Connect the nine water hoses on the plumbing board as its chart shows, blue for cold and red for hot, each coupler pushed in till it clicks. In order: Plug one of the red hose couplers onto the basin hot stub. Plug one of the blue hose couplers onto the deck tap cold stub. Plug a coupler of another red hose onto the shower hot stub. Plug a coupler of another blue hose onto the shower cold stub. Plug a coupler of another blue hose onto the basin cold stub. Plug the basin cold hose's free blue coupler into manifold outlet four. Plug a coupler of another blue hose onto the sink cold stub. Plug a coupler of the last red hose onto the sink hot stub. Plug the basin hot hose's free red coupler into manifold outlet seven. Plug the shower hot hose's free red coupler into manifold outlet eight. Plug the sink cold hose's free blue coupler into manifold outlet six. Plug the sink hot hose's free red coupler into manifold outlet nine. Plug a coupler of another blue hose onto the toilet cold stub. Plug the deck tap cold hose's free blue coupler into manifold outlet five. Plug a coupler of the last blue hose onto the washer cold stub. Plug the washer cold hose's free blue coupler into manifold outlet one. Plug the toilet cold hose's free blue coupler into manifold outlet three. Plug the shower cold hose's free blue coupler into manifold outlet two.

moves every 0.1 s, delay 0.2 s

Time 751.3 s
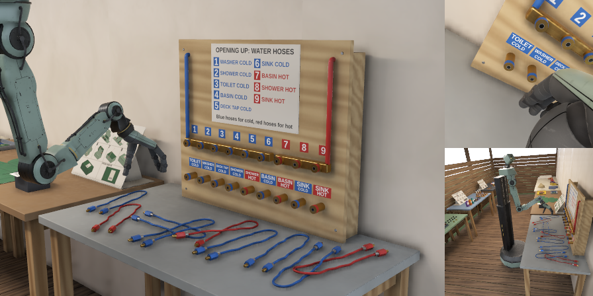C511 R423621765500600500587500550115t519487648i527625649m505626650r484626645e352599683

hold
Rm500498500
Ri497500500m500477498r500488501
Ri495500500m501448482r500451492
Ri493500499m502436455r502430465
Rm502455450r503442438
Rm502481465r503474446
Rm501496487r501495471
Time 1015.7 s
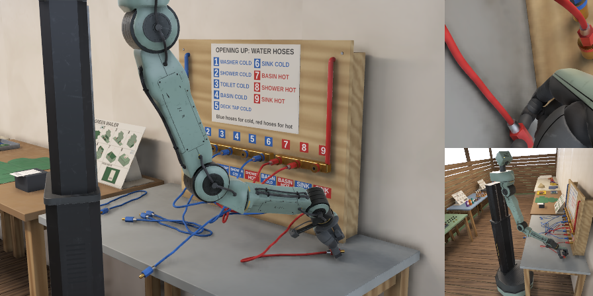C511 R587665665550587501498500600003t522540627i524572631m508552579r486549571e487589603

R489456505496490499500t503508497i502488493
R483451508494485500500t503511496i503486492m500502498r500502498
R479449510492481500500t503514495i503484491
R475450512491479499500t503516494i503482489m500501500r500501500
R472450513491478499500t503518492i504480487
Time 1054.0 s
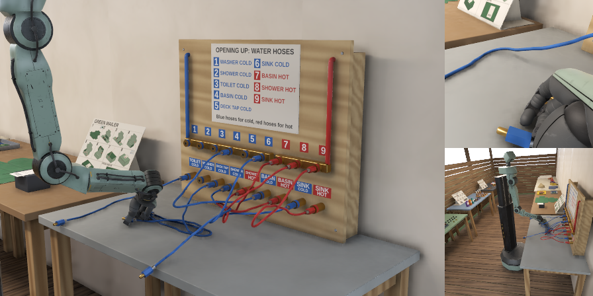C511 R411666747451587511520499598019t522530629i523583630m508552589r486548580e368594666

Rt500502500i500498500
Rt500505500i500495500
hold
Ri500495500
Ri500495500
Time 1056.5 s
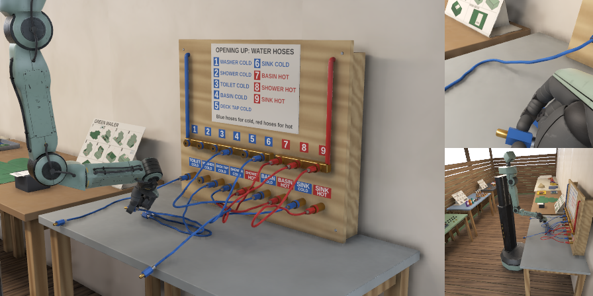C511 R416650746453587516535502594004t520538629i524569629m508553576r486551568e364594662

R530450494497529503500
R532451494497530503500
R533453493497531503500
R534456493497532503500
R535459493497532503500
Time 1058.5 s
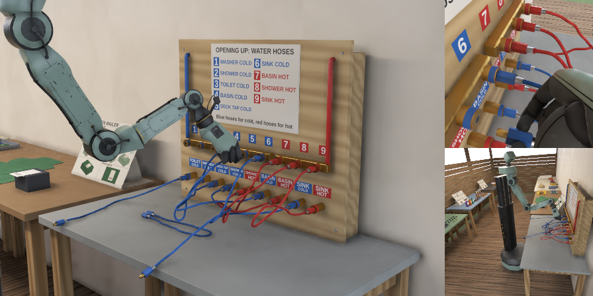C511 R507607742518584551566528430004t520538629i525569629m508553576r486551568e404579688

hold
hold
hold
hold
hold
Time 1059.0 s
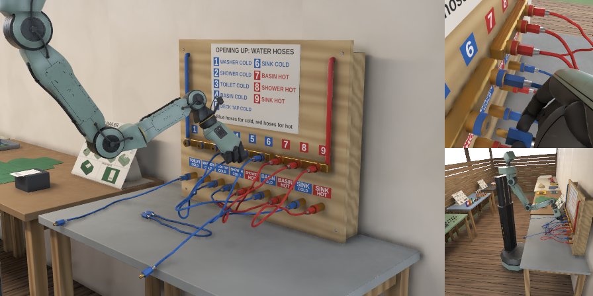C511 R508607743519584551566528430004t520538629i525569629m508553576r486551568e405579689

R500500500
hold
R501500501t506525485i505479488m500501500
R506500502499500500500t505521488i503483491m500501499r500501499
R509500503t504517491i502486494m500501498r500501498
R507501503t503513494i501490496
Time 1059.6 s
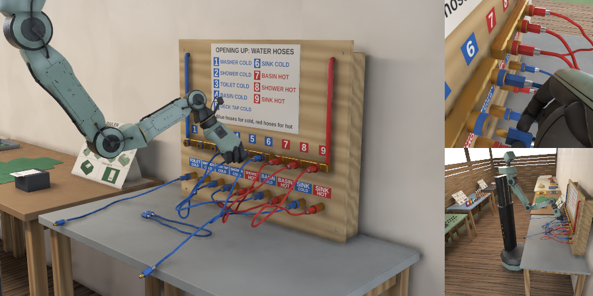C511 R509607744519584551566527430005t521538629i525569629m508554576r486552567e406578690

R504500503t503514493i502489495
R503499502499500500500t502513494i502489495m500500501r500500501
R502498502498500501500
R502498504497500503500t502515493i502487494
R503498505495501505500t503518491i503485492
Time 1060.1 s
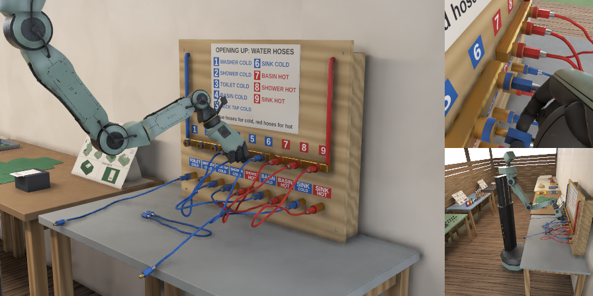C511 R511607745519585549565527429006t522538629i524570631m508555575r486552566e408576691

R503497506494501506500t503520490i504483490
R503496504495501506500t504522488i504481488
Rt504523487i505479486
R503497502499501501500t504524487i505478485
hold
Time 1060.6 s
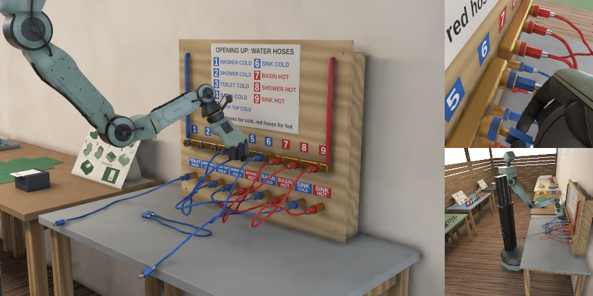C511 R511606746512590542562527426004t521539628i524570631m508555575r486552567e413571696

hold
R504497502497497502500
R504495502495494504500
R504494502496494503500
R504495501499496501500
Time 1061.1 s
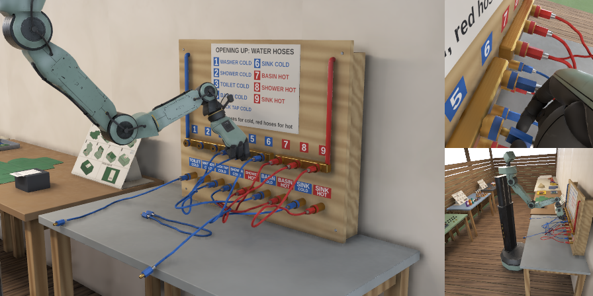C511 R511606746507592539563526427004t522539629i524570631m508555575r486552567e416569698

R504496501i506477483
R503496501
hold
hold
hold
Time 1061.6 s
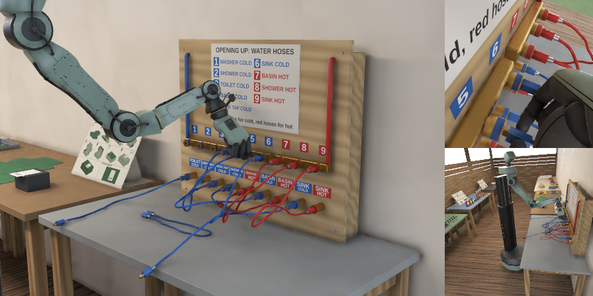C511 R512605746504593538565526429003t522540629i524570632m508555575r486552567e417568698

R503496502500497499500
R504496505500495499500
R506495507
R507495510501498500500t503522488
R507495512
R507495513t504523487i505477484
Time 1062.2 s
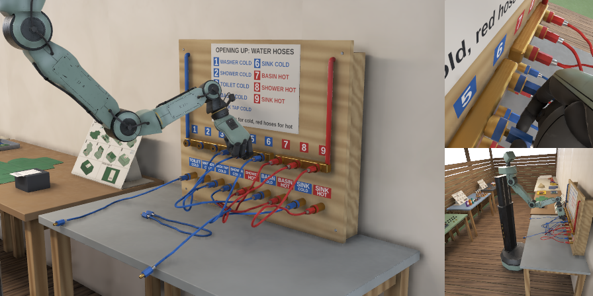C511 R512605747502593537568526432003t521540628i524570632m508555575r486552567e418567698

R506495512
hold
R503495509
hold
R503496509t505516491i504481488
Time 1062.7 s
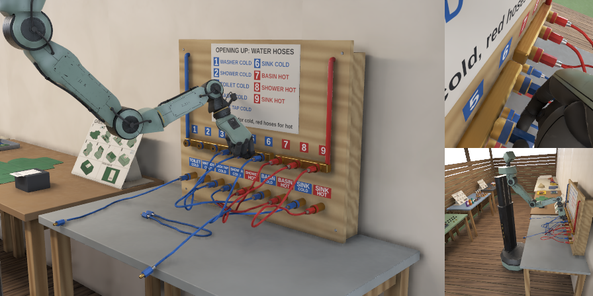C511 R513605748502593538568526432003t519541628i524571632m508555575r486552567e419566699

R502498506t501506498i501493497
R501499502t500499500i501500500
R501500502i500501500
R500501501t500498500
R499501499500500500500i500500499
Rt500496500i500502500
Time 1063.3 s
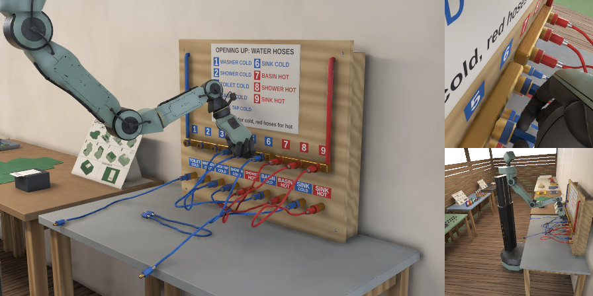C511 R514605749503592538569526432004t519541628i524573633m508555575r486552567e418566699

Rt501493501i499507499m500499504r500498504
R499499499t502491502i498511498m500499507r500498506
R497489492t503492500i499508498m500500507r500499506
R493479485500499500500t502496499i500503499m500500507r500499507
R484477478500495499500m500499506r500499506
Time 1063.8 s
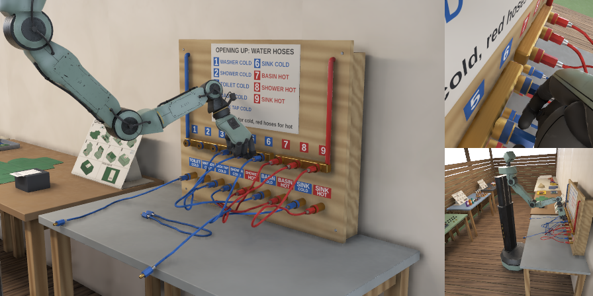C511 R513604748503592538569526432017t520532630i523582631m508553580r486550571e418567698

R476479475500491498500t501500500m500499505r500498505
R466483480500488497500m500499504
R455486490500485497500
R448490501500483496500r500500501
R445494510501481496500
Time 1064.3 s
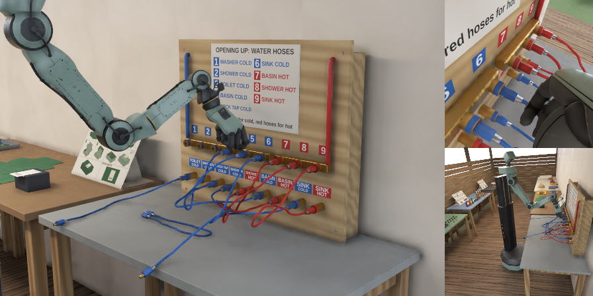C511 R501593737502592539579523443019t522529629i523583630m508552589r486548579e407578689

R444502515502479496500
R446514517502478496500
R451526516503477496500
R456535515504477496500
R460542514504477496500
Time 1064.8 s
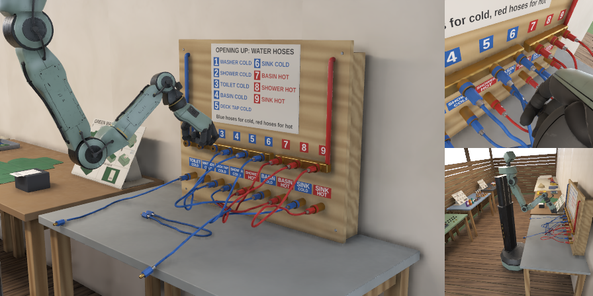C511 R471595743495591540596515477019t522530629i523583630m508552590r486548580e385589679

R464547513505477496500
R467550511506478497500
R469552510506478497500
R472552510506479497500
R473552510506481498500
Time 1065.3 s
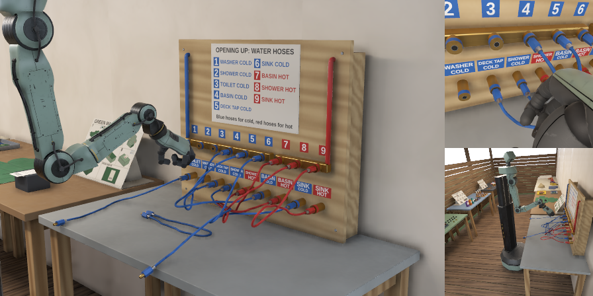C511 R451619750484589542598508520019t522530629i523583630m508552590r486548580e365594664

R475551510505483498500
R478548509504486498500
R483541508504490499500
R488535506503493500500
R493525504502496500500
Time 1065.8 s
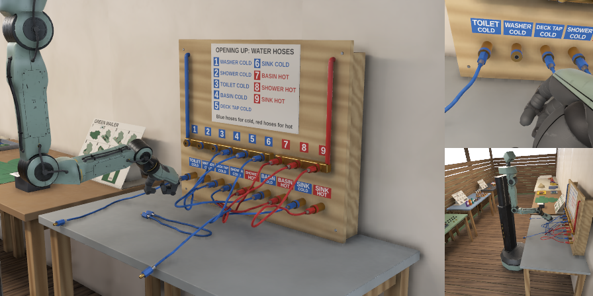C511 R437645755474587542586501550019t522530629i523583630m508552590r486548580e359594660

R497512502
hold
hold
R500500508501496499500t500498500i500501500
R501500515501491497500t500495500i499505500
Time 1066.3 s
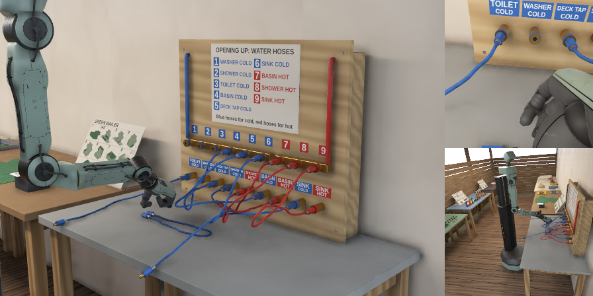C511 R434654756472586543584500555019t522530629i523583630m508552590r486548580e360594660

R502501518501490497500t499492503i498508503
R501502517502490497500t495490509i497509508
R500501515502490497500t496490514i498509512
R500502512502490497500t499491515i499507515
R500503510502490497500t503494510
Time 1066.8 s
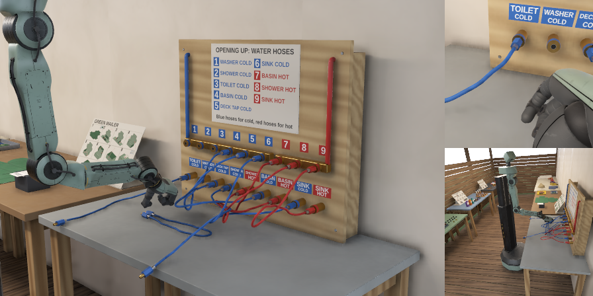C511 R434654764469586541574495567034t520520635i520593637m508552590r486548580e367594666

R499505508502491498500t503497505i500504506
R500505505501495499500
R501504503t500499501
R504503504500504500500
R507504505500508500500t498499500
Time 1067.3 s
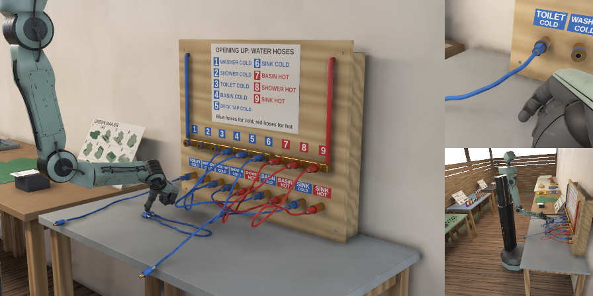C511 R434657769467586538563490577046t521512648i520602650m508552590r486548580e372593669

R509504507500509500500t499499500
R510505508500510499500t498500500
R511505509500510499500t496501500
R512504509500509499500t495502500
R512504510500509499500t494503500
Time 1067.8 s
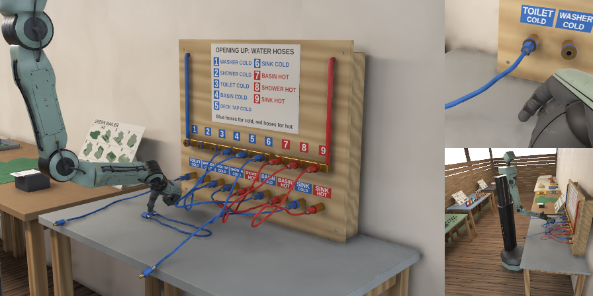C511 R439658772472586543574491567049t523509649i520602650m508552590r486548580e372593671

R512504510500509499500t493503500
R508504506t493504500
R502504502501502499500t493504500
R500504500t493504500
Rt493504500
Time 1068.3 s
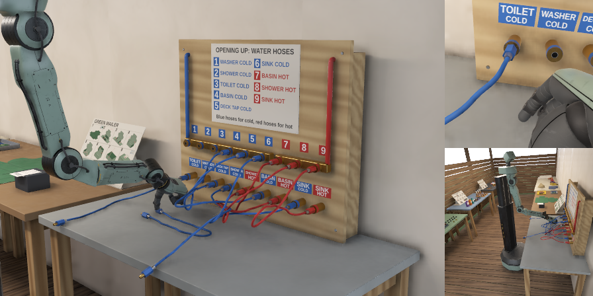C511 R445658777477586546582491557049t522509649i520602650m508552590r486548580e374592673

R499505500t496503499
R495509499499501500500t498505494i500496494
R491513497498502501500t500509486i501493488
R488516496498502501500t501511483i502491484
R487514496498503502500t501503498i502491486
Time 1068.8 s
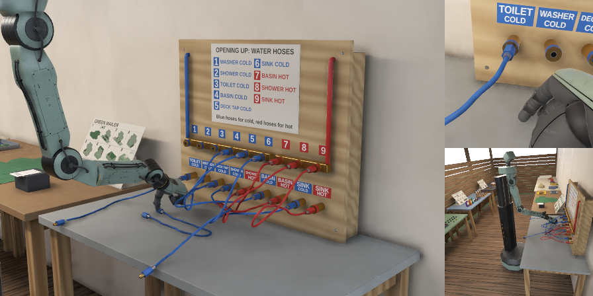C511 R443659776477586545583492556042t520514645i520598647m508552590r486548580e373593673

R487512494498503503500t499492511i502491492
R489510494498503502500t499498511i500499499
R490513495498502502500t500517492i501494499m500500497r500500497
R490518497t499526476i502486496m500499496r500500496
Rt499528474i504479492
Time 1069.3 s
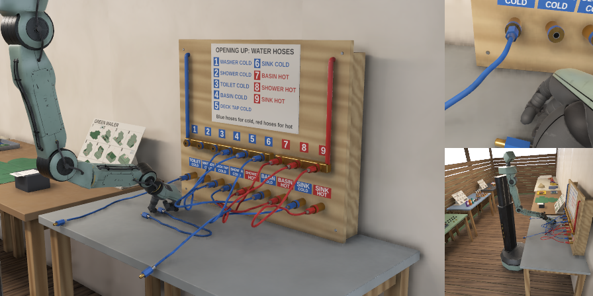C511 R438663773476587544586497551024t525526643i522587631m508552589r486548580e370593671

R500506502t499516486m500500496r500500497
Rt500511496i502488494m500500496r500500497
Rt499507500i501492496r500501497
Rt499508499i501491496m500500496r500501497
Rt500516493i503484492m500500496r500501497
